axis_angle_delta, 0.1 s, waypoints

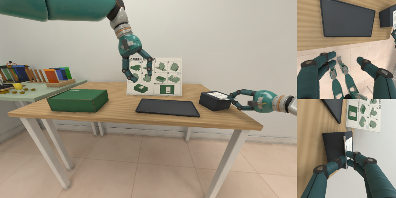R 654 -422 863, 92 27 -28, 27 9 96, 0, tips 0 -8 145, 12 6 147, -12 6 146. L 610 27 986, -6 -37 -93, -17 -91 37, 50, tips 0 34 145, 12 -33 147, -12 -33 146. Base. Head 0 24. Camera 200 0 1061, 92 0 -40, 0 -100 0

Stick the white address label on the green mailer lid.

right position: -0.1 0.0 1.8; rotation: 0.12 0.62 0.78 0.6; gripper: 0.1; thumb: 0.0 0.9 -0.4; index: 0.0 -0.9 -0.4; middle: 0.0 -0.5 -0.2
left position: 0.0 0.0 0.0; gripper: 5.0; thumb: 0.0 0.1 0.0; index: 0.0 0.0 0.0; middle: 0.0 0.0 0.0
base: 0.0 0.0 0.0
head: -0.6 0.0
